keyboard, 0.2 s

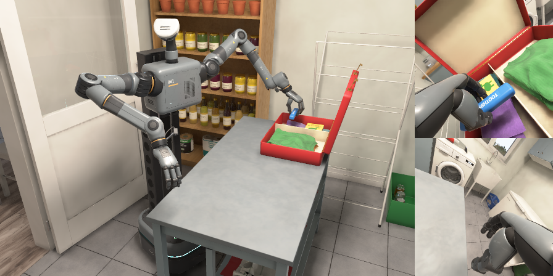R -152 762 1185, 0 100 0, 49 0 -87, 57, tips 17 10 124, 27 83 125, 6 83 125, -16 83 121. L 514 817 2001, -1 100 -1, -90 0 43, 26, tips 17 -26 123, 25 -68 125, 6 -69 124, -14 -68 121. Base. Camera 1748, -1 44 90, 100 2 0

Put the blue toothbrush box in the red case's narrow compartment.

L> d5 f9 w8 x14
